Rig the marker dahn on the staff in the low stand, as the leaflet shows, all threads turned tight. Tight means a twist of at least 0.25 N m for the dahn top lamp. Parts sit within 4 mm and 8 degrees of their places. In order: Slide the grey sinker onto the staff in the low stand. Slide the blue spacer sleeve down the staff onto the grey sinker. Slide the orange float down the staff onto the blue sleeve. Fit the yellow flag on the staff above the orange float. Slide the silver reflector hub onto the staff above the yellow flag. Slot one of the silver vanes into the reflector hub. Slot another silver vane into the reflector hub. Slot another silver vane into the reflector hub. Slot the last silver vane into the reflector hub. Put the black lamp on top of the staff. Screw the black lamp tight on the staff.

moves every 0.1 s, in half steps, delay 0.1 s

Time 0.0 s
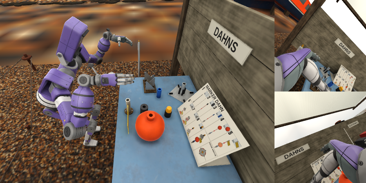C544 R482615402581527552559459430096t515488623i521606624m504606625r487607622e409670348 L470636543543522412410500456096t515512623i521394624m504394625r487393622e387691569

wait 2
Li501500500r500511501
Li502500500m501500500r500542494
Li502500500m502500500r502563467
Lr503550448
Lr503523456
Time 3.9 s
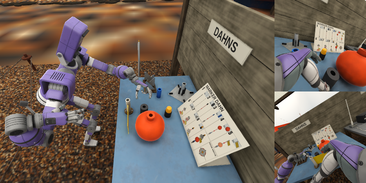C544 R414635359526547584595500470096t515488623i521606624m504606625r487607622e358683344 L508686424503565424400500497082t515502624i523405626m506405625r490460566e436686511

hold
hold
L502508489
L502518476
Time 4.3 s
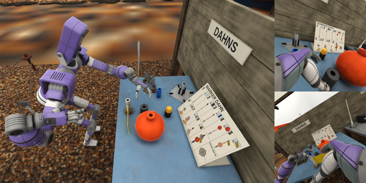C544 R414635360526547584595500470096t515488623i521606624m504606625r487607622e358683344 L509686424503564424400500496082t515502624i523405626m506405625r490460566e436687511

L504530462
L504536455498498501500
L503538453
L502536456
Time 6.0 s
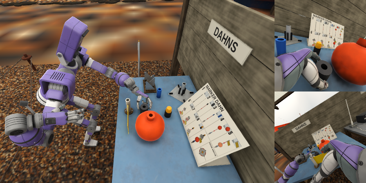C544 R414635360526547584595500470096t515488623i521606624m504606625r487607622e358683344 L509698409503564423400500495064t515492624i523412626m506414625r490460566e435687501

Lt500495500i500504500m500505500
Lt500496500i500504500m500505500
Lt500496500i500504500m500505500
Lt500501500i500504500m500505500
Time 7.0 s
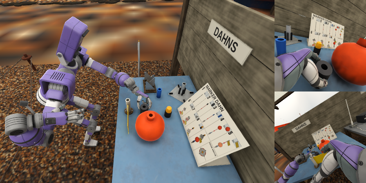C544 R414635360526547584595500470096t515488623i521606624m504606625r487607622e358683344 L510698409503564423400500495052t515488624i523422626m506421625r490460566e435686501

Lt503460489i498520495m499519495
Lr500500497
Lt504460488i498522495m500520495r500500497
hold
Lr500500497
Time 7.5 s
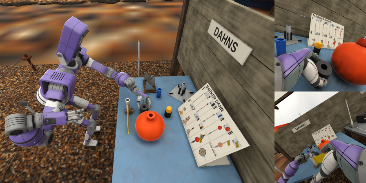C544 R414635360526547584595500470096t515488623i521606624m504606625r487607622e358683344 L510698409503564423400500495047t515485624i523423625m506423625r490459561e435686501

hold
L500494500r500499497
L502488499
L502482499
L500474500t504459487r499499498
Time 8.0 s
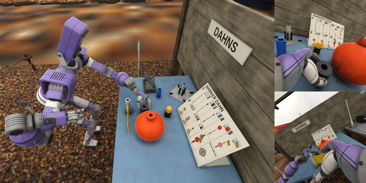C544 R414635360526547584595500470096t515488623i521606624m504606625r487607622e358683344 L510698409503565424400499495047t514486624i523423625m506423625r490459558e436686500

L500466500
L500462500
L500468503t510459487i499520495m499521493r500499500
L498478504
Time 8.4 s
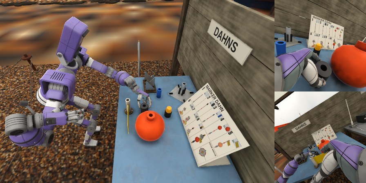C544 R414635360526547584595500470096t515488623i521606624m504606625r487607622e358683344 L510694409503564423400499495047t510485624i523424625m506422625r489458556e437685500

Lt511459487r500499500
hold
hold
hold
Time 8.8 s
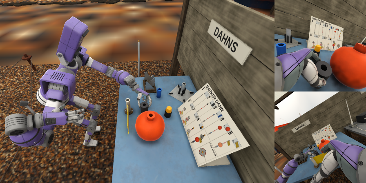C544 R414635360526547584595500470096t515488623i521606624m504606625r487607622e358683344 L510692409503564423400500495047t512485624i524424625m506423625r489457556e437684501

L498492501t510459487
hold
hold
L498480501
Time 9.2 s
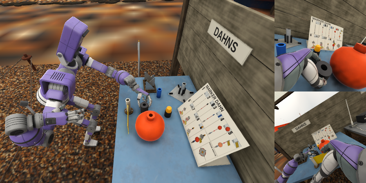C544 R414635360526547584595500470096t515488623i521606624m504606625r487607622e358683344 L510692409503564423400500495047t513486624i524424625m506423625r489457556e437684501

L498464501
L498446501e518466511
L497438502e522456513
L498432504e520458507
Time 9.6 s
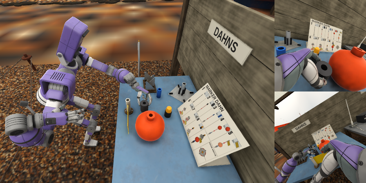C544 R414635360526547584595500470096t515488623i521606624m504606625r487607622e358683344 L510683409504564423400500495047t514486624i524424625m506423625r489457556e440678502

L500430503t510459487e516462501
L500420503498500501500e516458495
L500410503e516450495
L497418502e518442504
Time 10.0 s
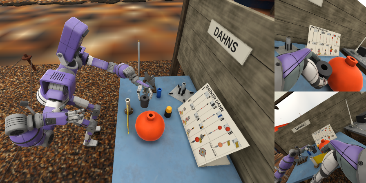C544 R414635360526547584595500470096t515488623i521606624m504606625r487607622e358683344 L510668409503564423400499495047t516486625i523424625m506424625r489457556e443670501

L500428503e515442506
L500446503e510458503
L500462503e504476499
L500480503e501490502
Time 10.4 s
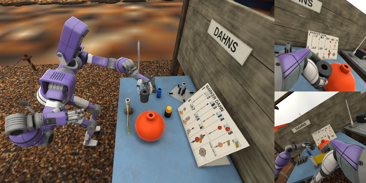C544 R414635360526547584595500470096t515488623i521606624m504606625r487607622e358683344 L510657409503564423400499495047t516486625i523424625m506424625r489457556e445661501

L500486503t506458486m500519493e501494502
Le501498502
hold
R498500501 L498494501
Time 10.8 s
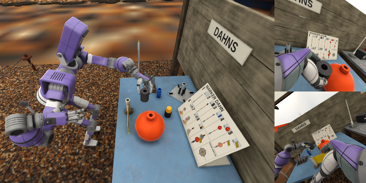C544 R414635360526547584595500470096t515488623i521606624m504606625r487607622e358683344 L510657409503564423400499495047t516486625i523424625m506424625r489457556e446661501

R500510500e498510501 L498504501e496526485
R500526500e498524501 L500524503e493562470
R500542500501500502500e500540503 L500544503e490584463
R500552500e499548506 L501548502e490584463
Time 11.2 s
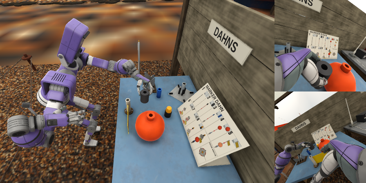C544 R415641360526547584595500470096t515488623i521606624m504606625r487607622e358688344 L510662409503564423400499495047t515486625i523424625m506424625r489457556e444672497

R498552501e498550507 L498544501e491578464
R497544500e500544503 L496534501e493566468
R496534501e503538500 L496524501e495558466
R496520501e504526495 L496512501t506459487e495546464
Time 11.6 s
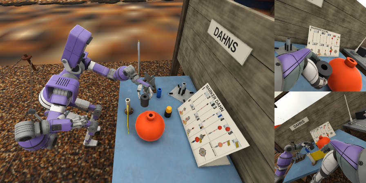C544 R415651360526547584595501470096t515488623i521606624m504606625r487607622e358698345 L510672409503564423400499495047t515486625i523424625m506424625r489457556e442687489

R496504501499500498500 L496496501e494524472
Le496506488
hold
hold
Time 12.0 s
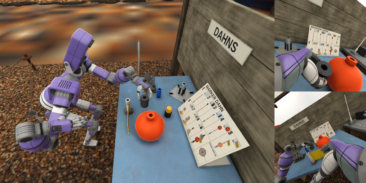C544 R414651360527547584595500470096t515488623i521606624m504606625r487607622e358699344 L510672409503564423400499495047t514486624i524424625m506423625r489457556e441691486

R500502500
L500490510500498500500
L501480522500496500500e511490524
L506468541499492498500e520480547
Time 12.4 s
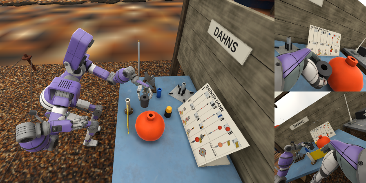C544 R414651359526547584595500470096t515488623i521606624m504606625r487607622e358699345 L510672410504564423400499494047t514486624i524424625m506423625r489457556e441691486

L508456561500488500500e524470562
L510448577500484500500e525462574
L513440588500482500500e526450588
L515440594500480500500e521440594
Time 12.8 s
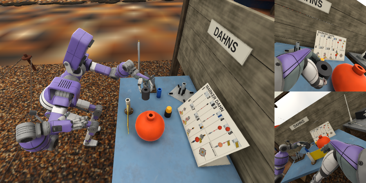C544 R414651360526547584595500470096t515488623i521606624m504606625r487607622e358699345 L512664423512564424401500485047t514486624i524424625m506423625r489457556e446685498

L515438596498478501500e512436593
L513440598498478501500t508459487i498520496e505448576
L513442598500480500500e500464557
L513444598500480500500e497472547
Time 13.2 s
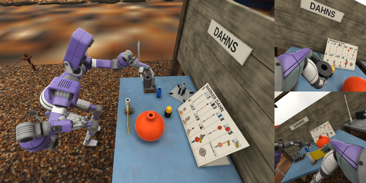C544 R414652360526547584595500470096t515488623i521606624m504606625r487607622e358699345 L517652445524564427405499468047t514486625i523423626m506423625r489457556e449672518

L513444600500480500500e495472544
L513448600500480500500e492472543
L512448603500478500500e491472544
L512452603500478500500e491472542
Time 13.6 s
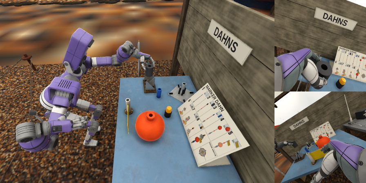C544 R414651360526547584595500470096t515488623i521606624m504606625r487607622e358699345 L520642466535564431411499454047t515486625i523423626m506423625r489457556e448667527

L509452603500478500500e488474541
L507454600500478500500e486474541
L504454602499476498500
L499458603500476500500
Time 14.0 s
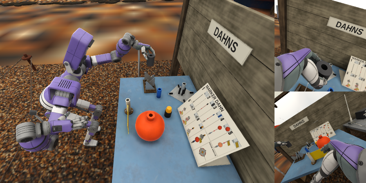C544 R414651360526547584595500470096t515488623i521606624m504606625r487607622e358699345 L523633488546563438420499440047t515486625i523423626m506423625r489457556e445661536

L495460604500478500500
L491460604500478500500
L487462602500476500500
L482464603499476498500e475480544
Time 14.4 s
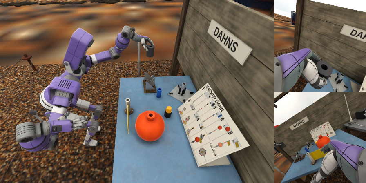C544 R414651360526547584595500470096t515488623i521606624m504606625r487607622e358699345 L522626510555564446431499428047t515486625i523423626m506424625r489457556e442657543

L479466603500476497500
L477468602500476500500
L474466602500476500500
L469470603500476500500
